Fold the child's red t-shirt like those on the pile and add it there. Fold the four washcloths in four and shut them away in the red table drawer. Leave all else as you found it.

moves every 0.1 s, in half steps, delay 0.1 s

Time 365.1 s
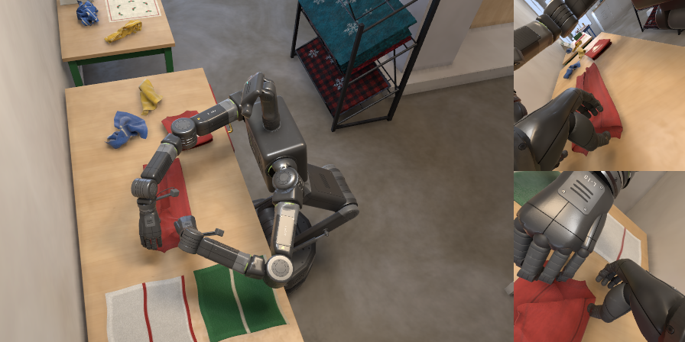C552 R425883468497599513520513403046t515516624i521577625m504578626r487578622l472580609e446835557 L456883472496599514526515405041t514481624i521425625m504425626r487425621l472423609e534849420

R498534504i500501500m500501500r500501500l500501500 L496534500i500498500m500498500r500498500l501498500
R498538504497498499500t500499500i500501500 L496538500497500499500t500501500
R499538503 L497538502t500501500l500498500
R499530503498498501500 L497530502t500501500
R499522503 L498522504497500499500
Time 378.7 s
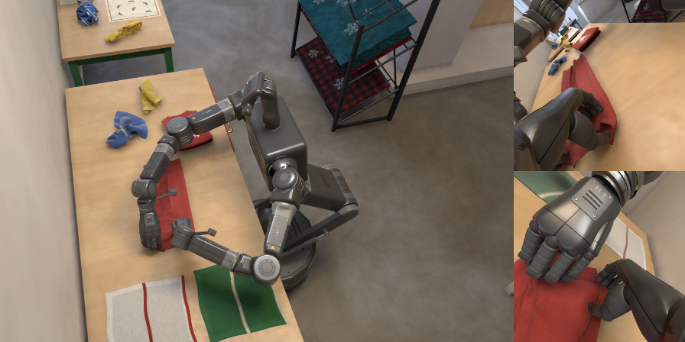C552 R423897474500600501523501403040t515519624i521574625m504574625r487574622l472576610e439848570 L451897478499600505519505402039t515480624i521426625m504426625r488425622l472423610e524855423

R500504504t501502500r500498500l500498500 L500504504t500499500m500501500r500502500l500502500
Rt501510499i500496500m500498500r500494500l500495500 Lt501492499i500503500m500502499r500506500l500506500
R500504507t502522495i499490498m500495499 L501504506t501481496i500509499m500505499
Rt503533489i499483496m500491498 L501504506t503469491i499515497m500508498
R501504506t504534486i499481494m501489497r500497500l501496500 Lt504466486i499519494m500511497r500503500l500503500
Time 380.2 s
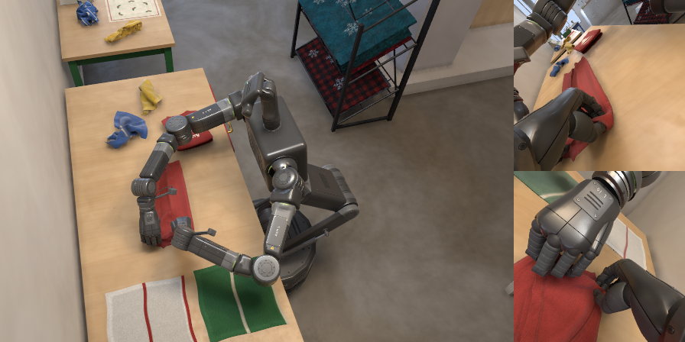C552 R422897476500600500523500403002t517544620i521561624m504561624r487559622l472560610e438848572 L451897480498600509520509402002t516457621i521441624m504439624r488441622l472439609e524856423

Rt502517492i499486495m500493498 L500502504t502482492i499512496m501507498r500501500l500501500
R500502507t502520490i499483494m500492497r500498499l500498500 L501502506503500501500t503477488i499515494m501508497
R500502507500500500500t503522488i499482493m500492497 L501502506504502500500t503477487i500516494m500508497r500502500l500502500
R498502508t503524486i499481492m501491496r500498500 L503502505504502500500t504476486i500517493m500509497r500502500
R498504508499500498500t503524487i499480492r500498500l501499500 L500502504504500500500t504476487r500502500l500502500
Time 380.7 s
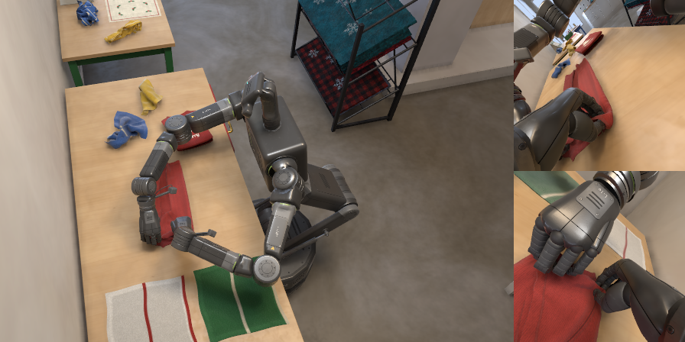C552 R422897476500600499523499403000t516545620i520561625m504559624r487557621l472558610e437848573 L451897480498599511519512403000t516454620i521441624m504441624r488443622l472441609e525856423

Rt503523488m501491497 L502502503503500501500t503477488r500502500
Rt503522489i500481493 Lt503479489i498516494l501502500
Rt503521489r500498500l500499500 Lt502481490i498515494m500508497r500502500
Rt503520490l500498500 Lt502482492i498515495
Rt502520490 Ll500501500
Rt503523488i500480492m500490496 Lt503478489i499517494m501508497
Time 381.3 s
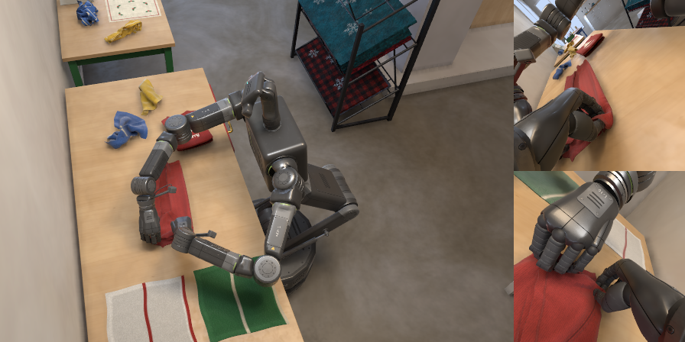C552 R422897477501600498523498403000t517545621i520561625m504559625r487555622l473556610e437848574 L451897480497599513519513403000t516454621i520441625m504442624r488446622l473444609e525857423

Rt503526485i500478491 Lt504474486i500520492m501510496r500502500l500501500
Rm500489495 Lt504473484i500521491l500501500
Rt502527485r500499500 Lm501511495l500502500
L502504503
Rr500499500l500499500 Lt503472484
hold
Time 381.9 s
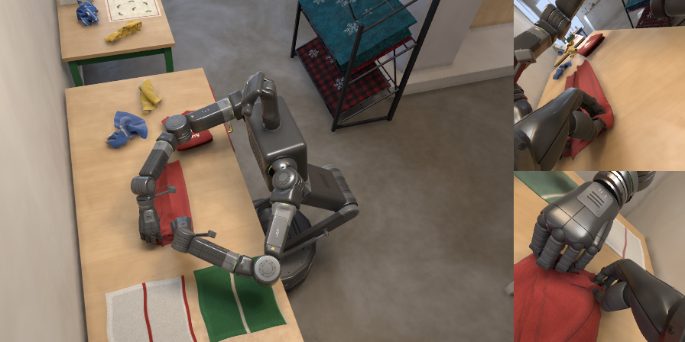C552 R422897477501600498523498403000t518546621i526560625m503558625r487553622l473555610e437848574 L451897480497599513519514403000t517454621i522442625m505443625r488447622l472446609e525857423

Li497521491
Lm500511495r500502499
hold
Li500523490
Lr500501500l500501500
hold
Lm501511495
hold
R502500503 L502502503
R500496504 L501496506497498499500
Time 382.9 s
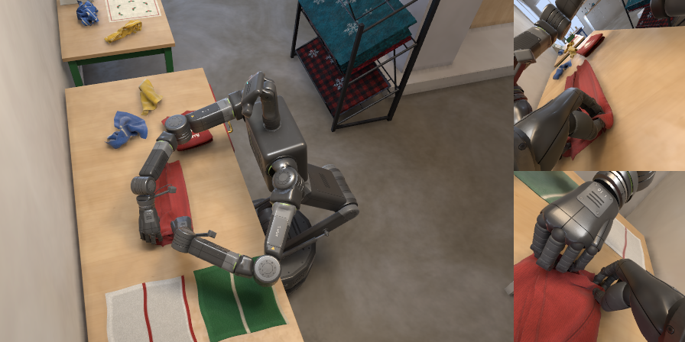C552 R422897477501600498523498403000t518546621i526560625m503558625r487553622l473555610e437848574 L451897480497599513519514403000t516453621i521441626m505443625r487448622l472447609e525857423

R500488507 L501486509495498499500
R499476510501500502500t502526485m501489496 L500476512495496499500
R499468514i493479491r500499500 L497466515492496498500m500511495e486480499
R498462517 L498462520492494498500
R498462520t502526485i494478491m502490495l500499500 L497460523492494498500t504472484r500501500
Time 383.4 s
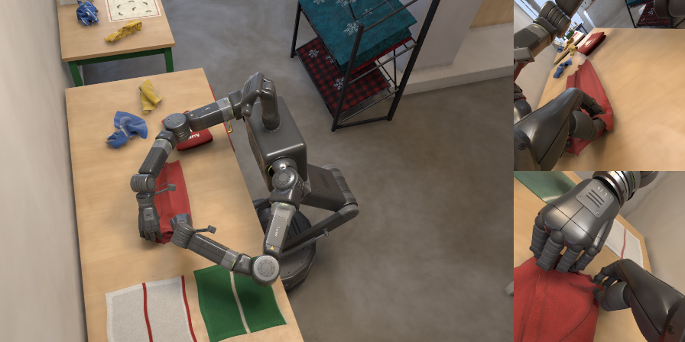C552 R422893478500600499523499403000t517547621i524560626m503557625r487553622l473555610e436846576 L450892482498600509522509403000t516453621i521442626m504444625r487448622l472447609e523853423

R496464521502500499500t504526485i497476490 L496462525492494498500
R494464522 L495458526492496498500
R495462526497500499500m501489495r500499500 L494458529492498498500
R495458531t502526485i492480491 L494454534493498500500
R493458536495500499500i490483492l500499500 L493454539493498500500
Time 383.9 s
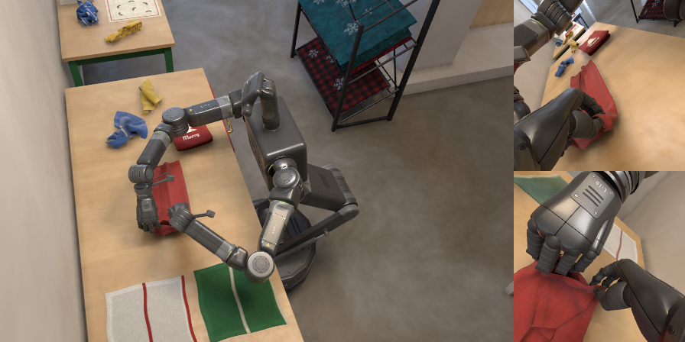C552 R420885483500600499523499403000t517548620i530555625m504558626r487552622l473554610e434843580 L449884487500600503525503403000t516451621i521441626m504445625r487449622l472447609e517851424

R493458539495500499500m501487494r500499500e486484540 L491452544493498500500
R492458542495500499500 L491454547494500497500
R491460544495500499500t505525485i493480491 L491456547494498497500
R491464544495498499500 L491460547492498498500e453472523
R491466544493500500500 L491462547493498500500e454470524
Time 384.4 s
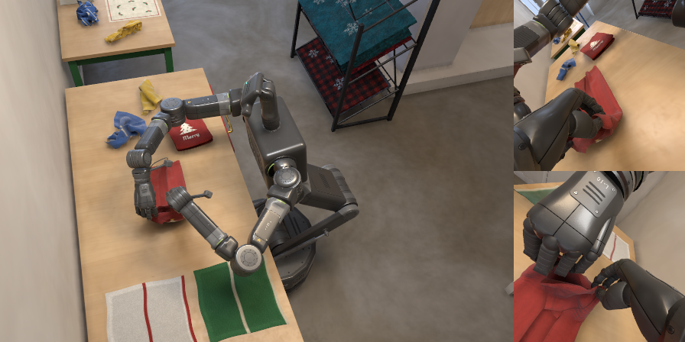C552 R418875493501600494523494403000t512550620i523557625m502560627r487551622l472553610e430839593 L446872498502600496527496404000t516451621i521441626m504445625r487449622l472447609e504845429

R492468546492500498500i498478490 L492464549493498500500
R492470546494500497500 L490468550494498497500
R492472549494500497500 L489468553494498497500
R490472550492500498500 L489470553492496498500
R489474553492500498500 L488472555493496500500
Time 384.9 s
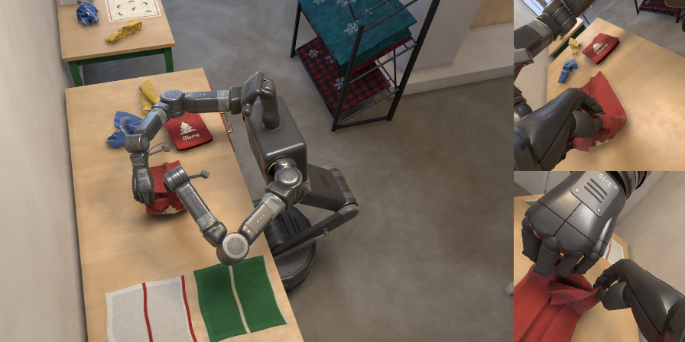C552 R416868502503599489523488403000t511550620i521557626m502560627r487551622l472553610e429839603 L444865508503599491528490404000t516450620i521441626m504445625r487449622l472447609e495839435

R491476547495498499500 L491476552493498500500
R494484538495500499500 L492482542495498499500
R496488525 L496488528
hold
R502496503 L502496503
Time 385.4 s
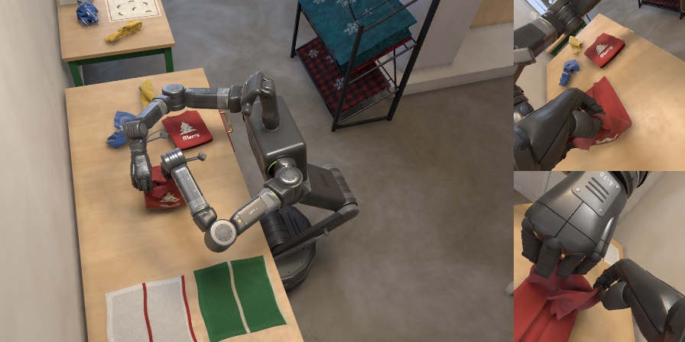C552 R413863513504598483522482404000t511550620i521557626m502560627r487551622l472553610e430840613 L441860520505599485530485406000t516450620i521441626m504445625r487449622l472447609e485834444

hold
hold
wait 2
R500498500
R501498497 L502500499m501510495
hold
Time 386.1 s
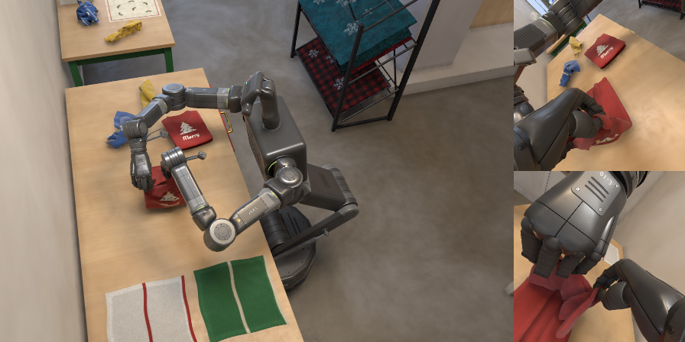C552 R413863513504598483522483404000t511550620i521557626m502560627r487551622l472553610e430840613 L441860520505599486530485406000t516450620i521441626m504445625r487449622l472447609e485834444

hold
hold
hold
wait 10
Li498524489
hold
